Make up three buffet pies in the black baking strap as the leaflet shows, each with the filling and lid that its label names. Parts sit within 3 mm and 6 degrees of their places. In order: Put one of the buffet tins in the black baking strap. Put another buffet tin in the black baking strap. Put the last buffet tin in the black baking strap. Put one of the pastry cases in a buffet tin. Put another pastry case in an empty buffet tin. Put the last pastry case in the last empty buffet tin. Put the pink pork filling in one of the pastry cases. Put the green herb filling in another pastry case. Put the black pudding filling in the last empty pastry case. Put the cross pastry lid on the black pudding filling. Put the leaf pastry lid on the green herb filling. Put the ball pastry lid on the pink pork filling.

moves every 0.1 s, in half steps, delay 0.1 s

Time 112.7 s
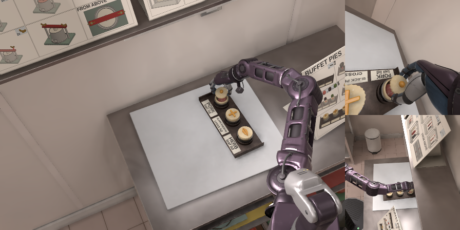C556 R522821492500600500408500539045t512511605i520568606m505568605r491535549l482534545e581752435

R499524496t500507499m500496499
R499518498
R499512498
R496506499
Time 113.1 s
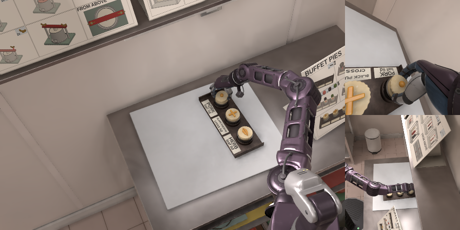C556 R522826491500600500408500539044t512511604i520568606m505568605r491535549l482534545e580754435

R496502501
Rt501505500i499497499m500496500
R496500499
R499500498
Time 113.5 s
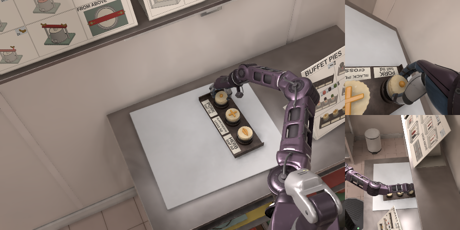C556 R522827492500600500408500539044t512511604i520568605m505568605r491535549l482534545e579754436

R502498494
hold
hold
hold
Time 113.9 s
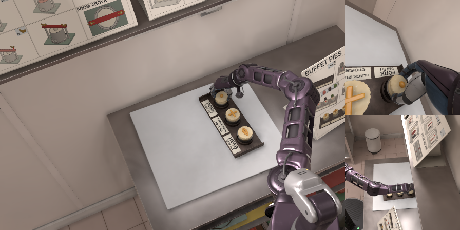C556 R522826491500600500408500539044t513511605i519567605m505567605r491535549l482534545e580754435

R499500498t500505500i500499500m500498500
Rt500502500m500499500
Rt500499500i500501500m500501500
Rt500497500i500503500m500503500
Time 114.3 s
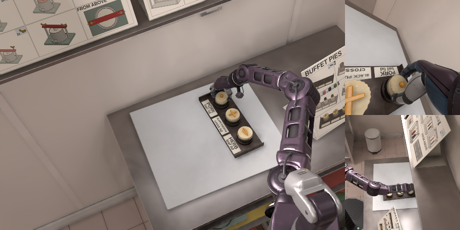C556 R522827491500600500408500539046t513510605i519568605m505569606r491535549l482534545e580754435

Rt500495500i500505500m500505500
Rt500487499i500512500m500514499r500499502l500500501
R499486498i500510500m500511499r500499504l500499503
R495468494t500493500m500506500l500499503
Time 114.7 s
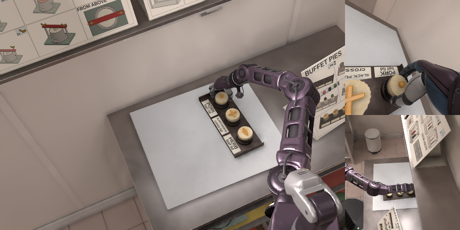C556 R522826492500600500408500539067t513500604i520579605m505580605r491534551l482534547e580754435

R485446481500504500500r500500504l500499503
R471430466500510500500r500500502
R450436445500518500500t500501500r500500502
R431454425500522500500
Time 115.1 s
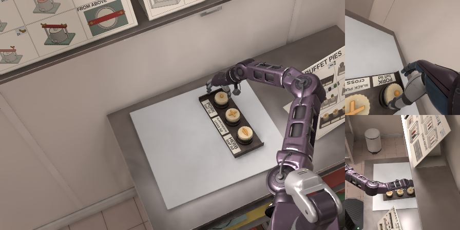C556 R517814485500600500411500545070t512498605i520580605m505580606r491534555l482533549e583745434

R421470415500524500500
R421480415498522501500
R432486427499520502500
R449488443499518502500
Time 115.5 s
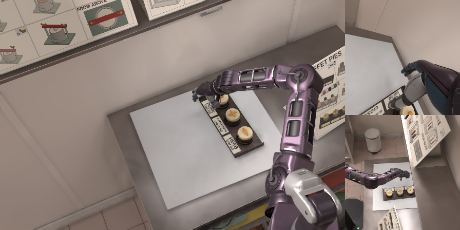C556 R502809469501600500419501558069t513498604i520580605m505580606r491534555l482533550e576735433

R465490462499512502500
R479494479499508502500
R489498488
hold
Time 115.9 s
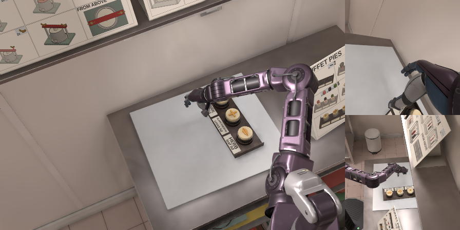C556 R496808464500600500423500564069t513498604i520580605m505580606r491534555l482533550e575736434

hold
R501498498
hold
hold
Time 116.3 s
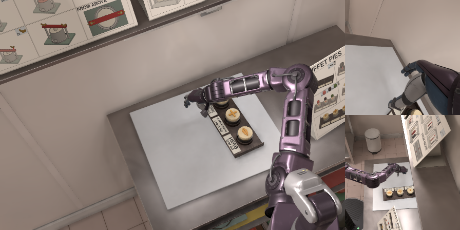C556 R497808464500600500423500564069t513498604i520580605m505580606r491534555l482533550e575736434

hold
hold
hold
hold
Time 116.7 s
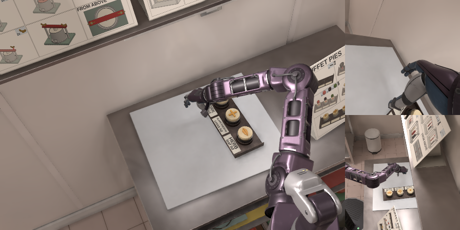C556 R497808464500600500423500564069t513498604i520580605m505580606r491534555l482533550e575736434

done
